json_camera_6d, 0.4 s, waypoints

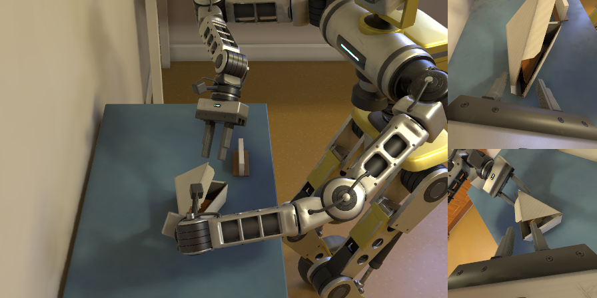R -23 11 1459, -19 98 -8, -84 -12 53, 32. L -78 171 1414, -11 3 99, 94 34 9, 56. Base. Camera 1835, 0 -77 -63
{"right": {"position": [-0.023, 0.011, 1.459], "rotation": [-0.505, -0.170, -0.846, -0.841, -0.120, 0.527], "gripper": 0.032}, "left": {"position": [-0.078, 0.171, 1.414], "rotation": [0.332, -0.941, 0.067, 0.937, 0.337, 0.088], "gripper": 0.056}, "base": [0.000, 0.000, 0.000]}

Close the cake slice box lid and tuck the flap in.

{"right": {"position": [-0.041, 0.042, 1.436], "rotation": [-0.459, -0.011, -0.888, -0.876, -0.160, 0.455], "gripper": 0.032}, "left": {"position": [-0.078, 0.171, 1.414], "rotation": [0.331, -0.941, 0.067, 0.938, 0.336, 0.087], "gripper": 0.056}, "base": [0.000, 0.000, 0.000]}
